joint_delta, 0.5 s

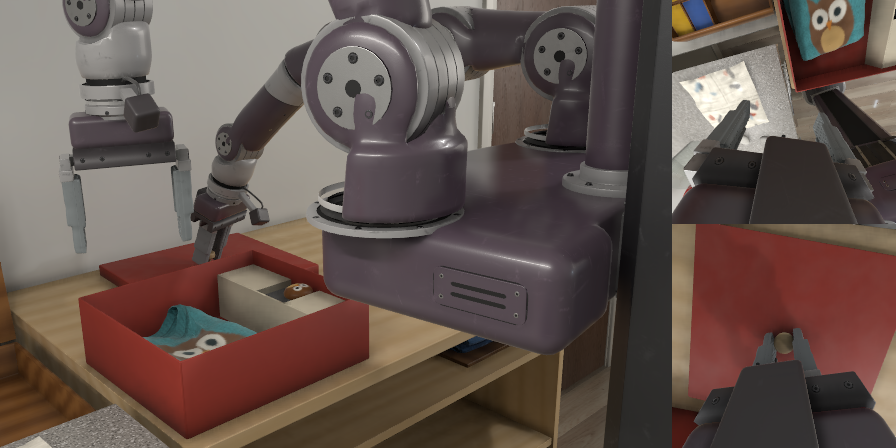R joints -3 87 -5 48 7 28 -13, 694 -142 39, 37 7 -93, 18 -98 0, 27. L joints 12 12 11 129 1 28 -45, 338 246 240, -1 -1 -100, -53 -85 1, 93. Torso joints 877. Base. Camera -289 669 456, 62 -73 -28, -77 -64 -2

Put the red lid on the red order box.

R500455506538500502500490 L500499500501500499500500 B500500500
